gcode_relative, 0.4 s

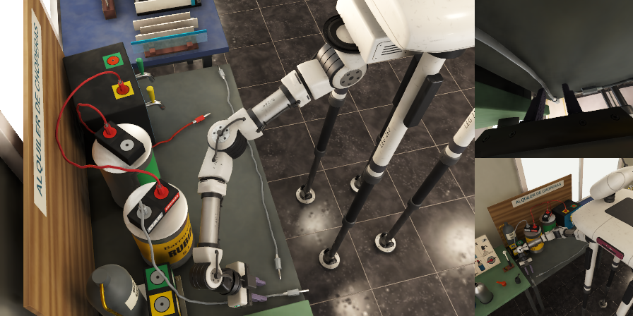R 554 415 19, -64 12 -76, -17 -98 0, 33. Base. Camera 708 740 1305, -13 -51 -85, -97 24 0

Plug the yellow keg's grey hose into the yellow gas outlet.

G91 G1 X-13.1 Y5.3 Z1.0 A0.0 B0.0 C-0.5 S33.2
